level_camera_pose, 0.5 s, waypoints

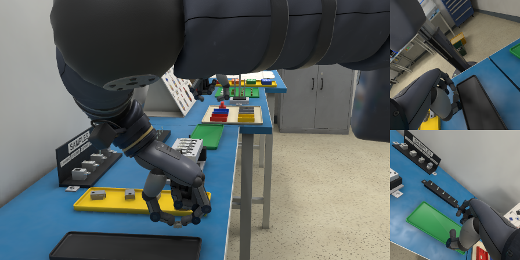R 43 221 1149, 0 100 0, -99 0 13, 22, tips 17 21 107, 17 72 108, 6 44 74, -10 41 66, -21 39 60. L -28 301 558, 0 100 0, -100 0 3, 2, tips 18 -34 106, 18 -57 108, 6 -44 67, -10 -40 60, -20 -39 54. Base. Camera 331, 0 26 97, 100 1 0
R511555537500600500401500513022t500500500i500500500m500500500r500500500l500500500 L493575390500600500400500503002t500500500i500500500m500500500r500500500l500500500 B500500500

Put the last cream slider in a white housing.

Rt500500499r500499500l501500499 L492562412500600500400500503001t500493496i502507496m500500497r500499497l500499498
